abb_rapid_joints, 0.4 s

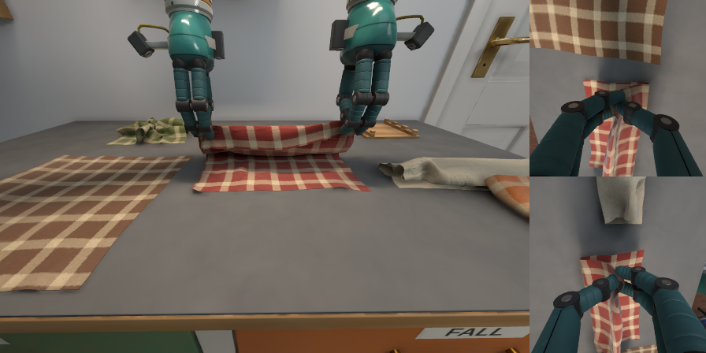R joints 105 57 -75 98 101 -91 -118, 485 -136 257, -15 0 -99, -99 -3 15, 0, tips 0 -5 142, 12 5 144, -12 7 145. L joints 105 51 -74 93 -81 91 67, 493 100 248, -16 0 -99, 99 3 -16, 0, tips 0 3 142, 12 1 142, -12 -7 145. Torso joints 406. Base. Head 0 30. Camera 189 0 336, 87 0 -50, 0 -100 0
T_ROB_R: MoveAbsJ [105.4,57.3,-74.7,97.7,100.8,-90.9,-117.9], vmax, fine, tool0;
T_ROB_R: g_MoveTo 0.0;
T_ROB_R: Set_thumb [0.0,-5.2,141.9];
T_ROB_R: Set_index [11.5,5.0,144.1];
T_ROB_R: Set_middle [-11.5,7.3,144.6];
T_ROB_L: MoveAbsJ [105.3,50.7,-74.1,92.9,-81.0,91.5,67.0], vmax, fine, tool0;
T_ROB_L: g_MoveTo 0.0;
T_ROB_L: Set_thumb [0.0,3.0,142.0];
T_ROB_L: Set_index [11.5,1.1,141.9];
T_ROB_L: Set_middle [-11.5,-7.4,145.4];
Set_torso [405.7];
Set_base [0.0,0.0,0.0];
Set_head [0.0,30.0];

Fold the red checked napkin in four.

T_ROB_R: MoveAbsJ [101.6,57.1,-75.4,100.1,102.4,-90.5,-117.5], vmax, fine, tool0;
T_ROB_R: Set_thumb [0.0,11.0,132.6];
T_ROB_R: Set_index [11.5,-7.2,137.6];
T_ROB_R: Set_middle [-11.5,-7.6,137.5];
T_ROB_L: MoveAbsJ [102.3,50.8,-74.3,95.9,-78.5,91.0,69.8], vmax, fine, tool0;
T_ROB_L: Set_thumb [0.0,-12.1,132.6];
T_ROB_L: Set_index [11.5,9.1,137.6];
T_ROB_L: Set_middle [-11.5,9.8,137.1];
Set_base [0.0,-0.2,0.0];
